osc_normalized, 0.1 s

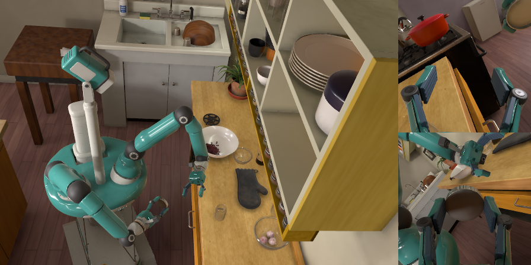R 408 201 150, -49 87 -6, 69 34 -64, 54. L 409 365 138, 77 -63 -9, -59 -66 -46, 78. Camera 1314 -213 1585, -61 39 -69, 45 89 10

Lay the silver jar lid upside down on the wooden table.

[-0.012, 0.020, -0.012, 0.099, 0.102, -0.069, 0.06, -0.040, -0.100, 0.026, 0.089, -0.035, -0.173, -0.62]
